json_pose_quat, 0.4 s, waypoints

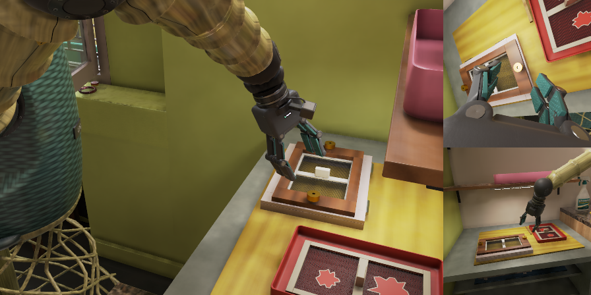R 670 -145 150, 43 5 -90, -81 -43 -41, 70. Camera 456 -902 564, 7 89 -45, 100 -7 0
{"arm": {"position": [0.670, -0.145, 0.150], "rotation": [0.138, -0.827, 0.517, -0.172], "gripper": 0.070}}

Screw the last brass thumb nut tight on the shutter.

{"arm": {"position": [0.644, -0.147, 0.182], "rotation": [0.225, -0.792, 0.496, -0.275], "gripper": 0.080}}
